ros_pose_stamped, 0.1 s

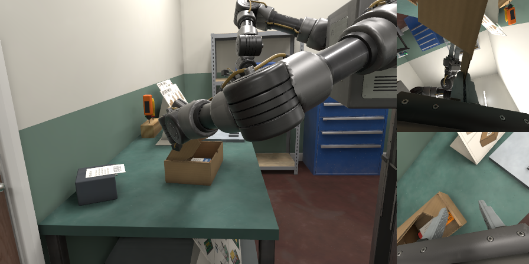R 518 -179 192, 52 -12 -84, -45 -88 -15, 64. L 544 86 241, -2 -100 0, 83 -1 56, 2. Base. Camera 329 951 396, 24 -94 -24, -97 -23 -4
right_pose: {position: {x: 0.5184, y: -0.1793, z: 0.1917}, orientation: {x: -0.929, y: 0.242, z: -0.281, w: 0.007}}
right_gripper: {position: 0.0639}
left_pose: {position: {x: 0.5441, y: 0.0864, z: 0.2413}, orientation: {x: 0.628, y: 0.325, z: -0.335, w: 0.623}}
left_gripper: {position: 0.0023}
base: {forward: 0.0000, left: 0.0000, turn_left: 0.000}

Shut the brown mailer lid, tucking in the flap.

right_pose: {position: {x: 0.5192, y: -0.1767, z: 0.2051}, orientation: {x: -0.916, y: 0.320, z: -0.243, w: 0.001}}
right_gripper: {position: 0.0872}
left_pose: {position: {x: 0.5384, y: 0.0865, z: 0.2355}, orientation: {x: 0.642, y: 0.292, z: -0.304, w: 0.640}}
left_gripper: {position: 0.0000}
base: {forward: -0.0001, left: 0.0000, turn_left: 0.000}
